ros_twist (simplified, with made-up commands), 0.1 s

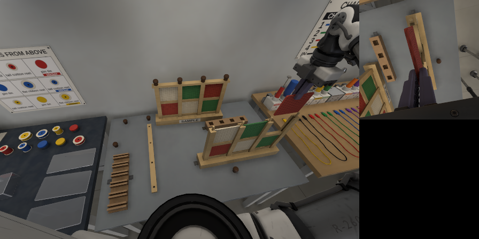R 747 -287 1128, 0 1 -100, -91 -42 0, 4. Base. Head 14 48. Camera 247 19 1454, 65 16 -74, 24 -97 0

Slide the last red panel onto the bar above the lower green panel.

twist: {linear: {x: 0.009, y: -0.015, z: -0.037}, angular: {x: 0.00, y: 0.00, z: 0.00}}
gripper: {position: 0.000}
cmd_vel: {linear: {x: 0.000, y: 0.000}, angular: {z: 0.00}}
head: {pan: 0.00, tilt: 0.00}
